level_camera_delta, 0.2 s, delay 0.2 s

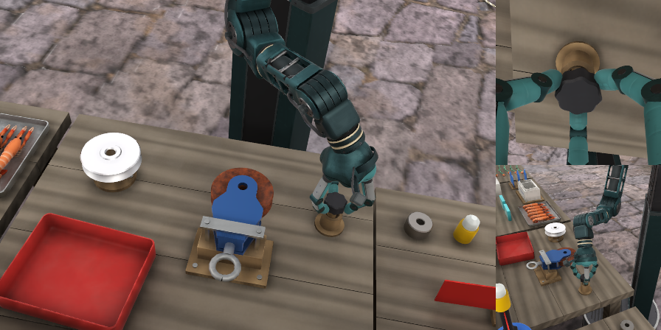R 216 747 608, 0 100 0, -88 0 47, 35, tips 0 -25 152, 22 13 151, -23 13 152. Base. Camera 823, 5 73 68, 100 -6 0

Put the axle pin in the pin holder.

R500494500500500500499t500499500i501500501m499500501 B500500500
